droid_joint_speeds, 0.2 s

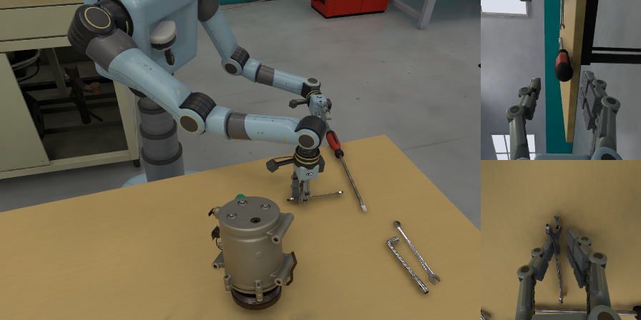R joints 56 -7 50 -4 -100 -33, 642 -165 11, 1 1 -100, -62 79 0, 18. L joints 19 16 70 106 -61 -5, 596 188 24, 57 -82 -4, -2 3 -100, 54. Torso joints 351. Camera 851 -938 824, -35 67 -65, 88 47 1

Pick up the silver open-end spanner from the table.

[0.00, 0.00, 0.01, 0.00, 0.00, 0.00, 0.83, 0.00, 0.00, 0.00, 0.00, 0.00, 0.00, 0.48, 0.000]
